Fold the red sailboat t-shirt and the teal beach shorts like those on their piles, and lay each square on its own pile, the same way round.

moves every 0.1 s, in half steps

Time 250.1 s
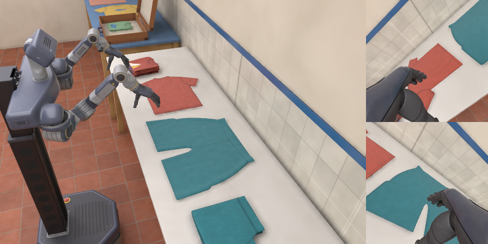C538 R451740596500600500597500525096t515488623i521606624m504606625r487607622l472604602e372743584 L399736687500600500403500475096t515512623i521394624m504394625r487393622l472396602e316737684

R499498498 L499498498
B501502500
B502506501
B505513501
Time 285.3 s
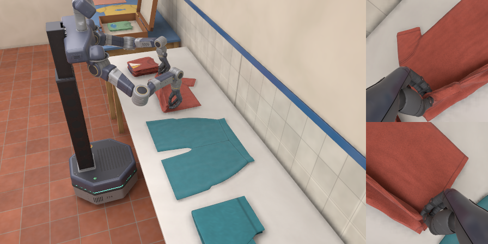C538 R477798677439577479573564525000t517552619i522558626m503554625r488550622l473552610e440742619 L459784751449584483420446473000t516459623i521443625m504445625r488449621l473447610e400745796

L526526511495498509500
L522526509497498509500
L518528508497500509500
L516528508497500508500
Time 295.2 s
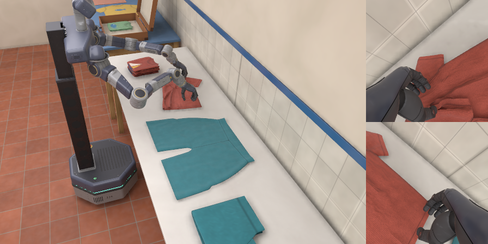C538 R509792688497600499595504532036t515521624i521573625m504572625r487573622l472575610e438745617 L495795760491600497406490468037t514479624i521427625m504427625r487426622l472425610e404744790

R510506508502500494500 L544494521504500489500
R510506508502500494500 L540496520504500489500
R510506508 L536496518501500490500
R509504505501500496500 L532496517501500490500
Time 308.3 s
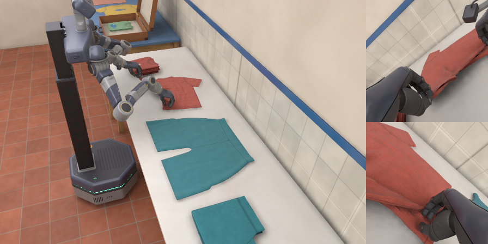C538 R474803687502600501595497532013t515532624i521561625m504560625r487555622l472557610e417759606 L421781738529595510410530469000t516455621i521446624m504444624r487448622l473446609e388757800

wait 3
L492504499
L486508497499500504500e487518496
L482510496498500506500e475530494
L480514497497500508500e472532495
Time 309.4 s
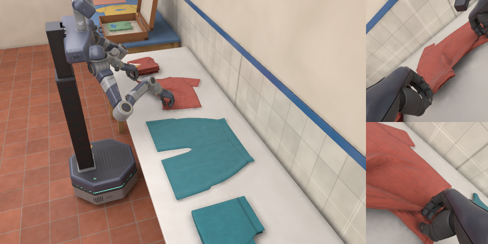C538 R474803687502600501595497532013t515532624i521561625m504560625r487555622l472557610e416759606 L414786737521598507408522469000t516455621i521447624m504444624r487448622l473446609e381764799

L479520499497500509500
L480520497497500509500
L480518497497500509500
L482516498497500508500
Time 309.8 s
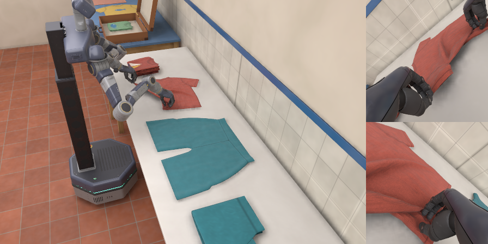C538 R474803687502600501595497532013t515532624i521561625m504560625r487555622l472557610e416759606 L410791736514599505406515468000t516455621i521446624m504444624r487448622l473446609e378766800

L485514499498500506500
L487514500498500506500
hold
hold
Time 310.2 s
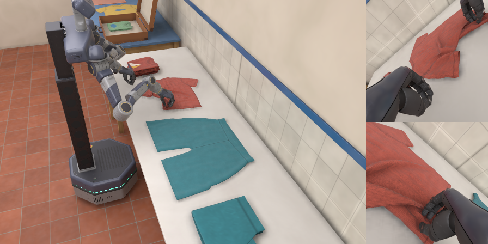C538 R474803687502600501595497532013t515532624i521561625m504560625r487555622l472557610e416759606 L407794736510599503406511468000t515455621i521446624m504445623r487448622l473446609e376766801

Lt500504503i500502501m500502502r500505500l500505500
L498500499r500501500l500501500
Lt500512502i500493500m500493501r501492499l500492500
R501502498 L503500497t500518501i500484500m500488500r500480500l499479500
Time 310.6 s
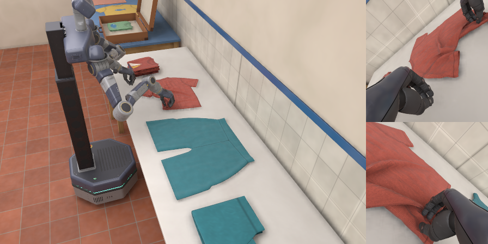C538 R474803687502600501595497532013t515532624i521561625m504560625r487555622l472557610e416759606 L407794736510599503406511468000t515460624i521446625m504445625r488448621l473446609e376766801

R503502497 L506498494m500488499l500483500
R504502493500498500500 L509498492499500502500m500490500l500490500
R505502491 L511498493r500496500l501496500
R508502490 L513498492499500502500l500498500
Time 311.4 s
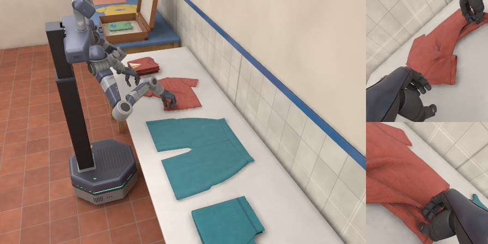C538 R476803685502600501594497534013t516533624i521561625m504560625r488555622l472557610e416757604 L412793733507600503406508468031t515476625i521430626m504430625r487430622l472428610e379769796

R508502488500498500500 L515498488497500501500
R508502488 L516498489497500501500
R508502488500498500500 L516500489499500502500e515498488
R508502488e503488492 L516500489499500502500e516498489
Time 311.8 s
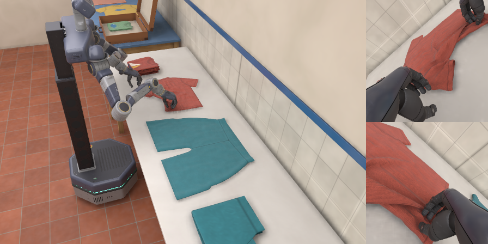C538 R478803683502600502593497536012t516533624i521561625m504560625r488555622l472557610e415756602 L416793730505600502406506468031t515476625i521430626m504430625r487430622l472428610e381769793

R508502488498498499500 L515498488499500502500e512500489
R508502490 L514498490499500502500e510500489
R508502490500498500500 L513498492
R508502490500498500500 L511498491499500502500
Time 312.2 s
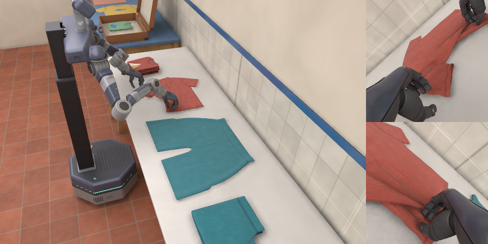C538 R480803681502600501593497537012t516533624i521561625m504560625r488555622l472557610e416754601 L419793727504600502405504468031t515476625i521430626m504430625r487430622l472428610e384769791

R506502489 L511500491
R505502491 L511500493
R504502493500498500500 L508498494498500499500
L503498497
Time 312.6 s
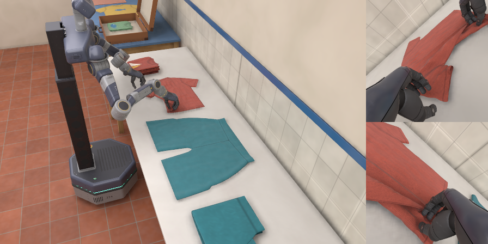C538 R481803679502600501592497539012t516533624i521561625m504560625r488555622l472557610e415753600 L422793725503600501405503468031t515476625i521430626m504430625r487430622l472428610e385769789

R501502496
L498500499
hold
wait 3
L503502497t500498500i500502500r500501500l500502500
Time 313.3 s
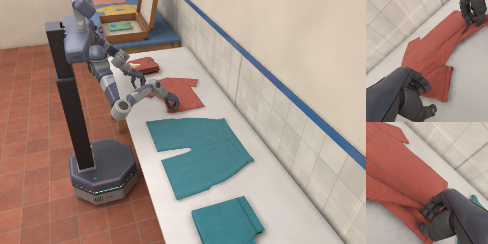C538 R481803679502600502592497539012t516533624i521561625m504560625r487555622l472557610e415753600 L423793725503600501405503468031t515476625i521430626m504430625r487430622l472428610e385769789

L506506494t500499500i500501500m500501500
L508510490i500501500
L509512491
L509512491501500498500m500501500
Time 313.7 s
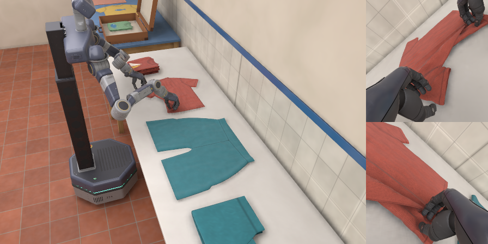C538 R481803679502600502592497539012t516533624i521561625m504560625r488555622l472557610e415753600 L425795723503600501405503468029t515475625i521432626m504431625r487431622l472429610e386770788

L508514490
L505516491
L504516495
L503516499501500498500
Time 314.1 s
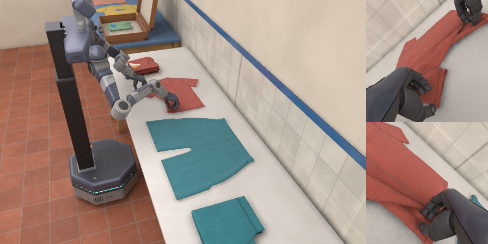C538 R481803679502600502592497539012t516533624i521561625m504560625r488555622l472557610e415753600 L426798722504600501405504468028t515475625i521432626m504432625r487431622l472429610e386771786

L500516500
L497518501e496498505
L497518501
L500514500
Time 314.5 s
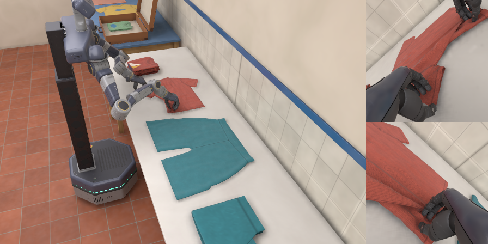C538 R481803679502600502592497539012t516533624i521561625m504560625r488555622l472557610e415753600 L426803722505600501405505468028t515475625i521432626m504432625r487431622l472429610e385771787

L497512501
L497506501
Lt500499500i500501500r500503500l500502500
L500504500t500494499i500504499m500501500r500507500l500506500
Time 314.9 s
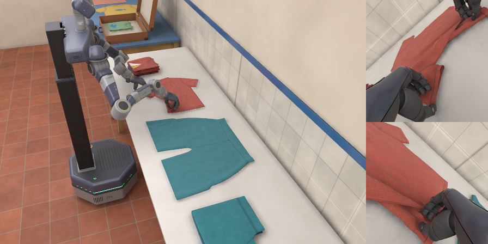C538 R481803679502600502592497539012t516533624i521561625m504560625r488555622l472557610e415753600 L426804722505600501406505468028t515475624i521432626m504432625r487431622l472429610e384771787

L502504501t501489497i500507498m500502499
Lt501485496i500508498m500503499
L501502503m500503499
L499500502r500501500l500501500
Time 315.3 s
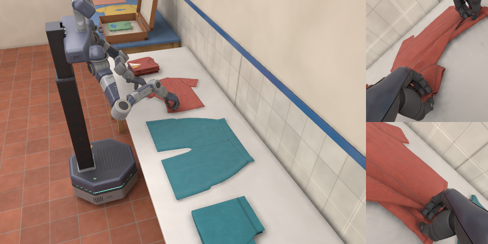C538 R481803679502600502592497539012t516533624i521561625m504560625r488555622l472557610e415753600 L427804722504600501406505468009t516462621i521440624m504435624r487438622l472435610e384771788

L500500500t500497500i500502500m500502500r500501500l500502500
L500500500i500502500r500502500
L501500503t500498500i500503500m500502500r500502500l500502500
Lt500497499m500502500r500503500l500502500
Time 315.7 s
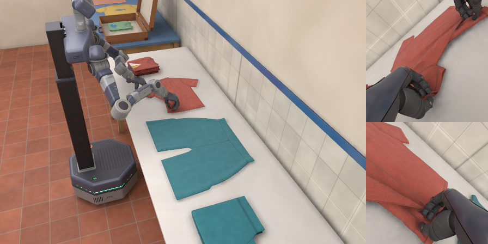C538 R481803679502600502592497539012t516533624i521561625m504560625r488555622l472557610e415753600 L427804722505600501405505468004t516459621i521442624m504437624r487439622l472437610e384771788

L500500500i499503499m500502500l500503500
L502500501t500497499m500502500r500502500
hold
hold
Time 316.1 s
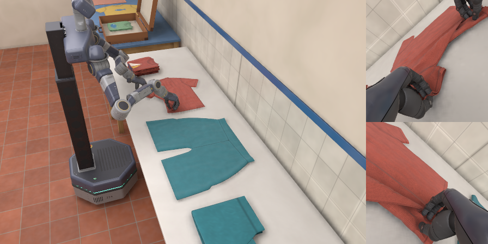C538 R481803679502600502592497539012t516533624i521561625m504560625r487555622l472557610e415753600 L428804722504600501405505468002t516458621i520443623m504440624r487442622l472440610e384771788

L501500503
Li500503500r500501500
L502500501m500501501l500501500
Lt501496499m500501500
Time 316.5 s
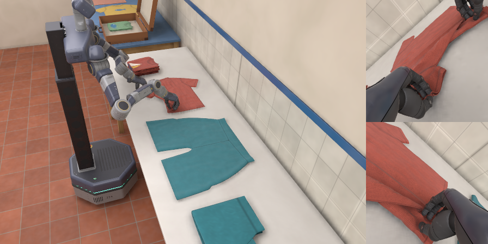C538 R481803679502600502592497539012t516533624i521561625m504560625r488555622l472557610e415753600 L429804722505600501405505468001t516458621i520444624m504440624r487443622l472440610e384771788

Li500503499m500501500r500501500
Lt501495499m500501500l501501500
Li500504499r500501500
Lm500502500r500501500l500501500
Lt501495499r500501500l500501500
Lr500501500l500501500
Lt501494498i500505499r500501500l500501500
L497500501m500502500r500501500l500502500
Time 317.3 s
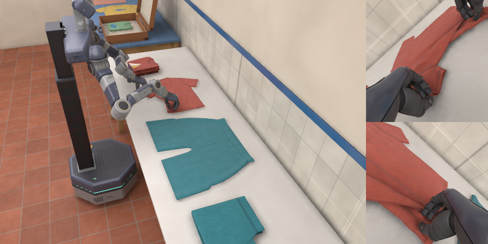C538 R481803679502600502592497539012t516533624i521561625m504560625r487555622l472557610e415753600 L429804722505600501405505468000t516458622i521444625m504442624r488445622l472443610e384771788

L501492503t500494498i500506498r500501500
L503484503t500493498r500501500
L506478506r500502500
L508474507m500502500l500501500
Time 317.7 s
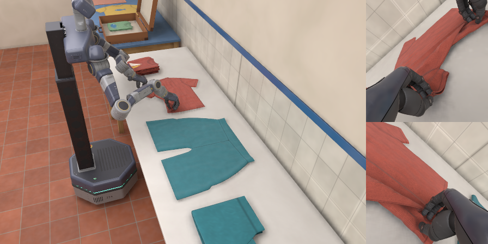C538 R481803679502600502592497539012t516533624i521561625m504560625r488555622l472557610e415753600 L430800723505600501405505468000t516457622i521443625m504443624r488447622l472445610e385770788

L508472507t501493498i499507498
L506474506t501493497m500502499
L506476506t501492497i500508498r500501500l500501500e511488504
L504480506m500502499e511488504
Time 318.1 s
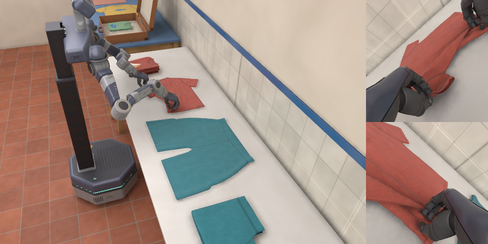C538 R481803679502600502592497539012t516533624i521561625m504560625r488555622l472557610e415753600 L432795725504600501405505468000t516457622i521444625m504445624r488448622l472446610e387768788

L501488503
hold
Ll500501500
Li499508497
L499498502
L501488503499500502500
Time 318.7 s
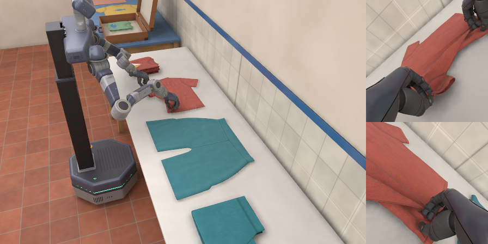C538 R481803679502600502592497539012t516533624i521561625m504560625r488555622l472557610e415753600 L432794725504600501405505468000t516458622i521444625m504445624r488448622l472447610e388767789

L501478503
L505472504499500502500
L507470504
L510468508499500502500
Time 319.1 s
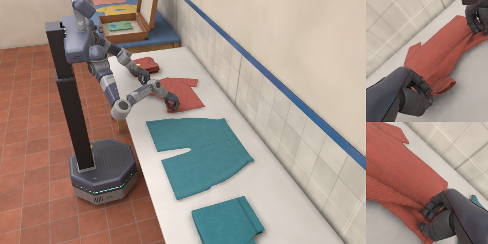C538 R481803679502600502592497539012t516533624i521561625m504560625r488555622l472557610e415753600 L433788726503600501405503468000t516458622i521444625m504445624r488448622l472447610e391765788

L510468508499500504500
L514468509499500504500
L517470512498500506500
L520472515497500509500e515478507
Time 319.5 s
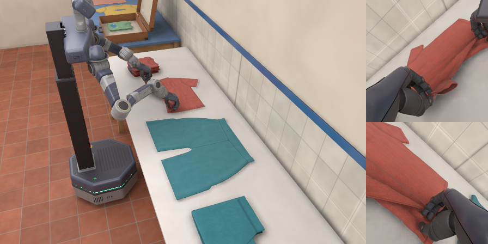C538 R481803679502600502592497539012t516533624i521561625m504560625r487555622l472557610e415753600 L436782727499600500405499468000t516458622i521444625m504445624r488448622l472447610e393763788

L526470517496500511500
L531470521496500513500
L532474523496500513500
L535478527494500513500
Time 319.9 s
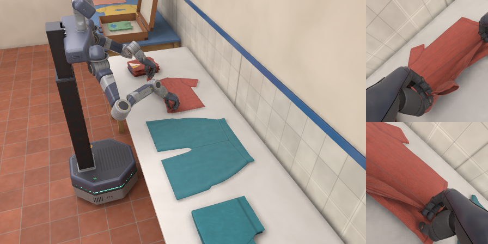C538 R481803679502600502592497539012t516533624i521561625m504560625r488555622l472557610e415753600 L443776732489599497406489468000t516458622i521444625m504445624r488448622l472447610e397758789

L537482527493500515500e513466517
L537490527494500517500e514456522
L539496528495500515500t501491497e511468512
L540504526494500517500e509482503
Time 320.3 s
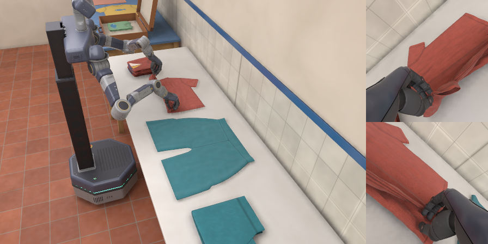C538 R481803679502600501592498539012t516533624i521561625m504560625r488555622l472557610e415753600 L451773737477597492408476469000t516458623i521444625m504445624r488448622l472447610e399750792

L540512526494500519500e509488499
L542514527494500517500r500501500e510488495
L539518528494500517500e511488493
L536520525492500516500
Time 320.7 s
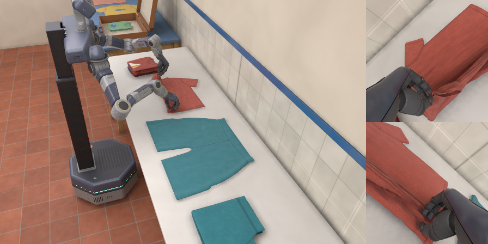C538 R481803679502600502592497539012t516533624i521561625m504560625r488555622l472557610e415753600 L460776743463592488413461470000t516457623i521444625m504445624r488449622l472447610e402747791

L533522522494500517500
L529522520495500515500
L526522517496500513500
L524526516496498511500
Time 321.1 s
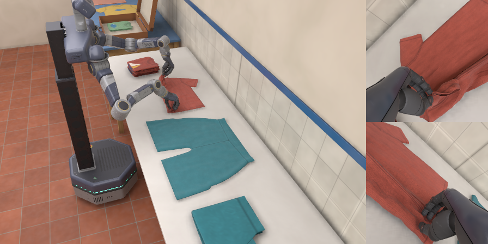C538 R481803679502600502592497539012t516533624i521561625m504560625r487555622l472557610e415753600 L467781747452586484418449472000t516457623i521444625m504445624r488449622l472447610e405745788

L523528514497500509500
L519530513497500509500
L517530512497500509500
L515530511497500509500
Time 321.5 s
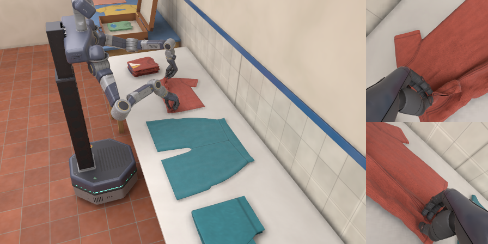C538 R481803679502600502592497539012t516533624i521561625m504560625r488555622l472557610e415753600 L471788750445581481423442474000t516457623i521444625m504445624r488449622l472447610e408744784

L514528509497500509500
L513526506497500508500
L509524505498500506500
L503514503
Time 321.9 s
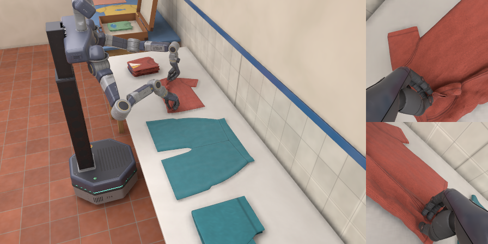C538 R481803679502600502592497539012t516533624i521561625m504560625r488555622l472557610e415753600 L474794751440577479427436475000t516457623i521444625m504445624r488449622l472447610e411742778

hold
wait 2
L497500501
hold
L499500502
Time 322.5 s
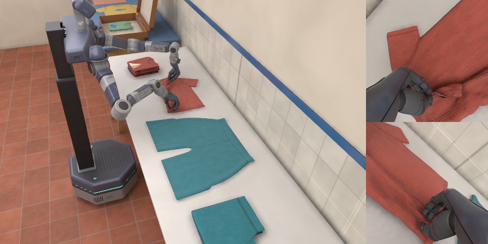C538 R481803679502600502592497539012t516533624i521561625m504560625r488555622l472557610e415753600 L474794752440577479427436475000t516457623i521444625m504445624r488449622l472447610e411742778

L503500503
L507500504501500498500
L511502506
L512504508501500496500
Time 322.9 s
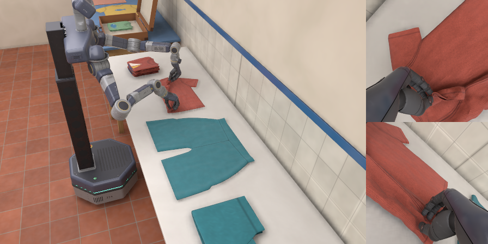C538 R481803679502600502592497539012t516533624i521561625m504560625r488555622l472557610e415753600 L477795753440578480427437475000t516457623i521444625m504445624r488449622l472447610e412741777

L513504506501500496500
L511506506501500496500
L511508506501500496500
L508510507501500496500
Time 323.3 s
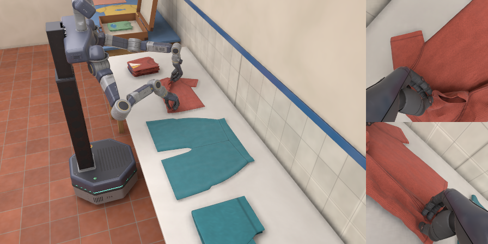C538 R481803679502600502592497539012t516533624i521561625m504560625r487555622l472557610e415753600 L480797754442579481425439474000t516457623i521444625m504445624r488449622l472447610e412740775

L509512505501500496500
L507512504501500496500
L505510504
L501508503501500498500
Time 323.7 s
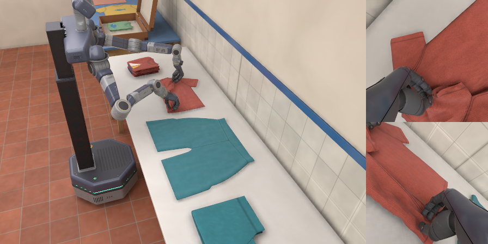C538 R481803679502600502592497539012t516533624i521561625m504560625r488555622l472557610e415753600 L482800755444581481424441474000t516457623i521444625m504445624r488449622l472447610e413740773

L500504500
hold
hold
hold
R498498499 L497498501501500498500t501492497r500499500
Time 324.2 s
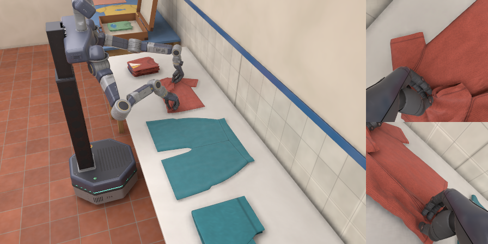C538 R481803679502600502592498539012t516533624i521561625m504560625r488555622l472557610e415753600 L482800755444581481423441474000t516457623i521444625m504445624r488449622l472447610e413740773

R498496499t499498500i500502501m500502501r500504500l500504500 Lt500498499i499503499m500498501r500495500l500496500
R498494499t499495500i500505500m500506500r500509500l500507500 L497498501501500496500t500508501i500495500m500493501r500492500l500493500
R497492501t499493500i500506500m500508500r500508499l501508500 L497496501t500513502i500492500m500491501r500488500l500490500
R497490501t500495500r500509500l501508500 L497496501499500496500t500513502i500491500m500493501l500493500
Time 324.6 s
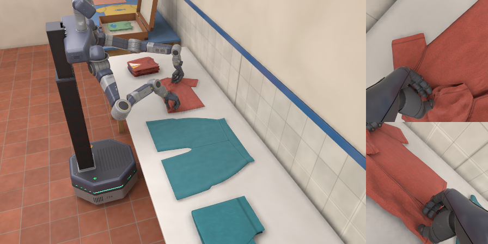C538 R481803679502600501592498539021t515529624i521565625m504565625r487563621l472564610e415752600 L482800755446582482422443473009t515464624i521440625m504439625r488441621l472440610e412741774

R497490501l500507500 L497496501500500494500i500495500r500494500l500493500
R497490501 Lt500503500
R497490501t500498500i500501500m500501500r500502500l500503500 L497496501501500496500m500499500
R499492502
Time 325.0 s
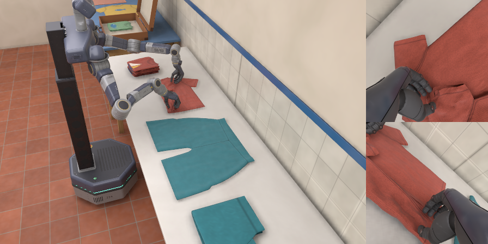C538 R481800679502600501592498539027t515526624i521568625m504568625r487569622l473571610e416752600 L483799755449584483420446473021t515471624i521435625m504435626r487435622l472433610e411742777

R501492503i500501500 L497498501501500496500r500499500l500499500
R501490503 L503496503503500492500
R501490503499502497500 L510494508503500491500t500501500i500499500m500499500r500499500l500498500
R499488502 L516492508504500489500r500499500e498492506
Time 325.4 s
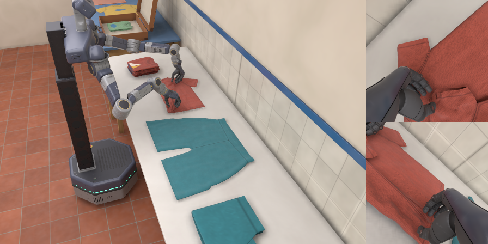C538 R482799679503600501592497538029t515525624i521569625m504569625r487569622l473571610e417751600 L485799756454587484417451472022t515472624i521435625m504435626r487434622l472432610e410743778

R499488502500502500500 L518492508505500485500t500502500i500498500m500498500r500498500e499494508
R501488503 L518490508506500483500e497500509
R503488505500502500500 L518490508506500483500l500499500e494502511
R503486505 L518488508506500481500
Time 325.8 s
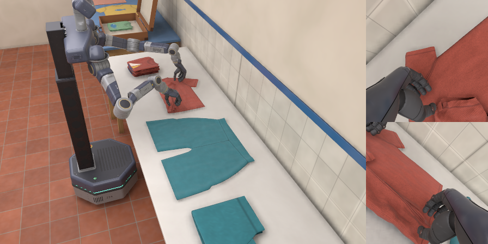C538 R483796680503600501593497537029t515525624i521569625m504569625r487569622l473571610e418750600 L490797758465593488412463470025t515473624i521433625m504433626r487432622l472431610e409743781

R501486503 L518486508506500481500t500501500i500499500m500499500r500499500l500499500
R501486503500502500500 L516486508506498481500
R501486503 L515486507506500481500l500499500
R501486503 L515484507506500481500
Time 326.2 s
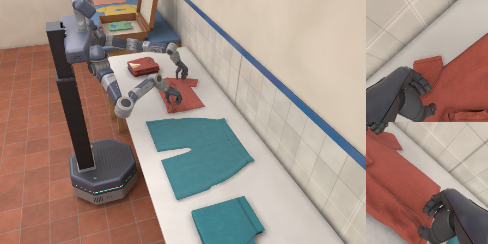C538 R484793680503600501593497536029t515525624i521569625m504569625r487569622l473571610e419749601 L495794760479598493408478468027t515474624i521432625m504432626r487431622l472430610e408744784

R501488504 L513484506506500481500t500501500i500499500m500499500r500499500l500499500
R501488504500502500500 L511486506506500483500
R501488503 L509488505505500485500
R501490503 L507488504504500487500
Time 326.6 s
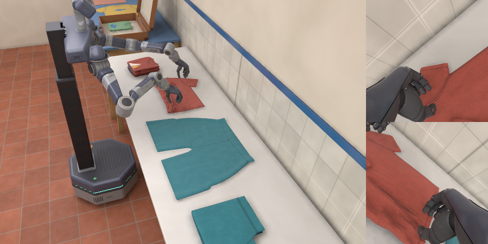C538 R485791681503600501594497535029t515525624i521569625m504569625r487569622l473571610e421748601 L498792761491600497406491468028t515475624i521431625m504431626r487431622l472429610e406745786

R499492502 L504488501502500488500
L499492502
L497496501501500498500
hold
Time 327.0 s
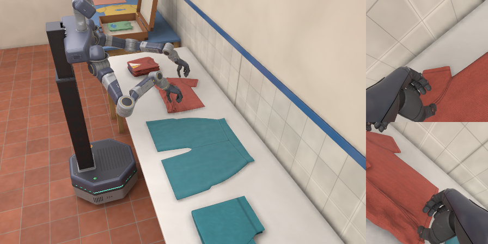C538 R485791681502600501594497535029t515525624i521569625m504569625r487569622l473571610e421748601 L499790761495600498406495467028t515475624i521431625m504431626r487431622l472429610e405746788

hold
L497498501 B504500500
B513500500
B524500500
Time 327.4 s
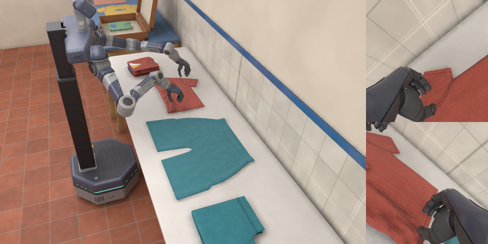C538 R486790681503600501594497535029t515525624i521569625m504569625r487569622l473571610e423748602 L500790761496600499406496468028t515475624i521431625m504431626r487431622l472429610e407746788

B528500499
B523500499
B511500500
hold
